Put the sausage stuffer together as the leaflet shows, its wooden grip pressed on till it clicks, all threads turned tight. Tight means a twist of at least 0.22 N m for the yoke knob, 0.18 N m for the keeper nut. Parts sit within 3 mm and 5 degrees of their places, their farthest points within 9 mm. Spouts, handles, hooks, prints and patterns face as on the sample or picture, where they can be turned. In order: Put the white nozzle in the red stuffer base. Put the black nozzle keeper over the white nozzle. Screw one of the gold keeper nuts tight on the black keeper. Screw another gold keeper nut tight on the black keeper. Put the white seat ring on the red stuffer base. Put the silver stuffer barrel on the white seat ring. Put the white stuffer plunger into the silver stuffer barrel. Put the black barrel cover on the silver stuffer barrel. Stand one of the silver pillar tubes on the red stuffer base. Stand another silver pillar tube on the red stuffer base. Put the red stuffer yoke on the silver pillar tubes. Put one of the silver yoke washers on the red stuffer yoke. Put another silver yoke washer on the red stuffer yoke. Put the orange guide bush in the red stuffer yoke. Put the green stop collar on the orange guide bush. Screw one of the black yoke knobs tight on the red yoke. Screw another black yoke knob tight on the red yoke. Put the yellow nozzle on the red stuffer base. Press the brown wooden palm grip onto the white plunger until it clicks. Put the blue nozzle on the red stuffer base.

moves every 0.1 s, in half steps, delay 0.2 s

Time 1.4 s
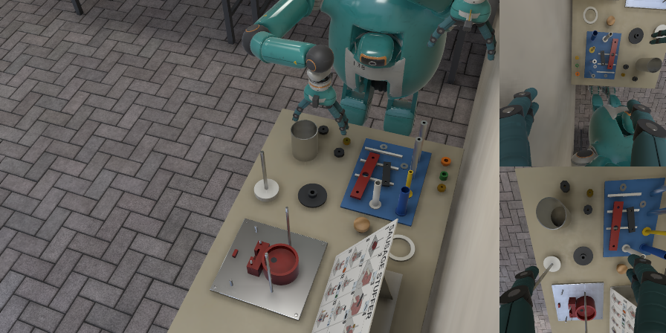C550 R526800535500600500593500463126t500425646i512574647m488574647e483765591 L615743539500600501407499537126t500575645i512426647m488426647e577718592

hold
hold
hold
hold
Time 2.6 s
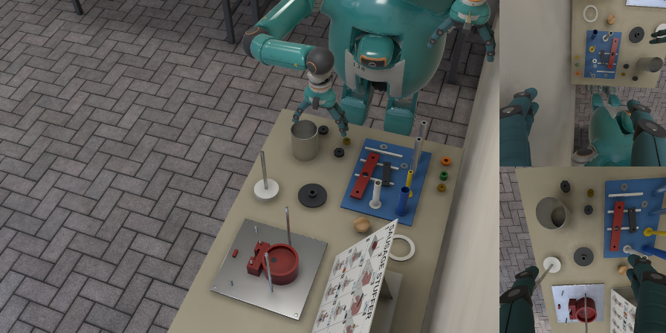C550 R526800535500600500593501463126t500425646i512574647m488574647e483766590 L615743539500600501407499537126t500575645i512426647m488426647e576719591

R500450500e503446506 Lt500489500i500511500m500511500
R502460501e502454505 Lt500491500i500511500m500511500
R500474500e501472503 Lt500493500i500511500m500511500
Re500492500 Lt500494500i500511500m500511500
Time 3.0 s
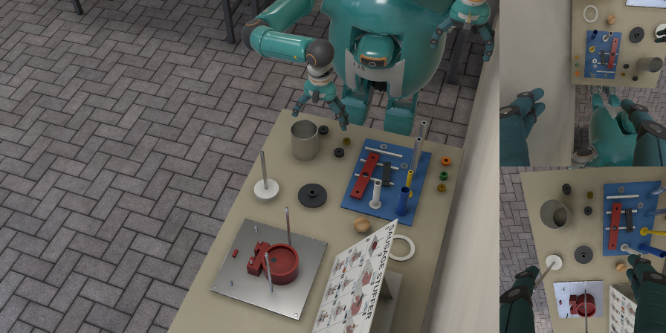C550 R526793535499600500593501463126t500425646i512574647m488574647e483759591 L615743539500600501407499537110t500564646i512437647m488437647e576719591

Lt500494500i500511500m500511500
Lt500494500i500511497m500511497
Lt500493500i500511493m500511493
Lt500492499i500513486m500513486
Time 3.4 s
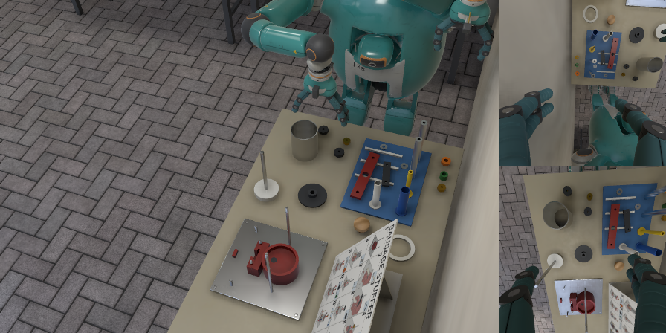C550 R526789535499600500593501463126t500425646i512574647m488574647e484755591 L615743539500600501407499537089t500556646i512450647m488450647e576719591

Lt500491497i500512487m500512487 B500498501
Lt500491493i500511491m500511491
Lt500491490i500510496m500510496 B500498501
Lt500487487i500506499m500506499
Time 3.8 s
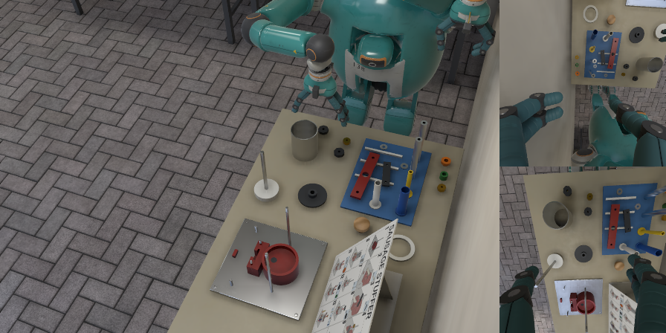C550 R526789535499600500593501463126t500425646i512574647m488574647e483755591 L615743539500600501407499537062t500546645i512467634m488467634e576719591

Lt500489490i500504500m500504500 B500499500
Lt500492494i500502500m500502500 B499498501
Lt500495498 B499497501
Lt500495500 B500495502
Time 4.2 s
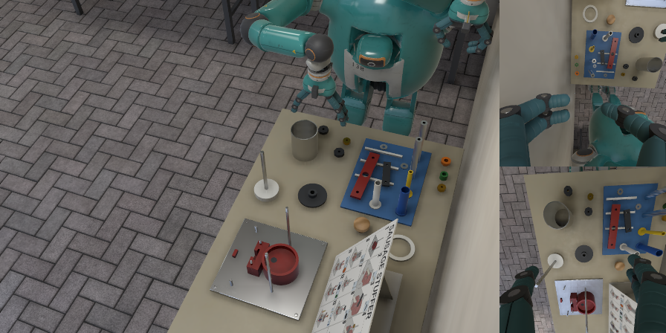C550 R525789535499600500593501463126t500425646i512574647m488574647e483755591 L614743539500600501407499537038t500531631i512476631m488476631e576719592

Lt500498501 B500494502
Lt500497500 B499494502
Lt500498500 B499494502
B499493503
